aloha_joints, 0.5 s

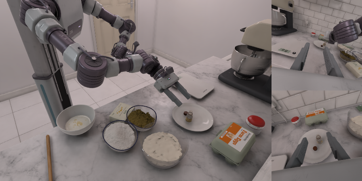R joints 62 34 -76 86 -31 -86 -57, 708 -310 96, 71 -57 -42, -63 -78 0, 60. L joints 59 22 -119 108 67 -34 -141, 552 -66 134, 82 -58 0, -58 -82 0, 44. Torso joints 799. Camera 564 -879 542, -9 81 -58, 99 12 1
[1.034, 0.383, -2.084, 1.890, 1.165, -0.601, -2.457, 0.43, 1.083, 0.602, -1.321, 1.496, -0.533, -1.498, -0.988, 0.58, 0.799]

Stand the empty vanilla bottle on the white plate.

[1.035, 0.383, -2.084, 1.889, 1.164, -0.602, -2.456, 0.43, 0.988, 0.588, -1.038, 1.632, -0.638, -1.645, -1.114, 0.58, 0.799]
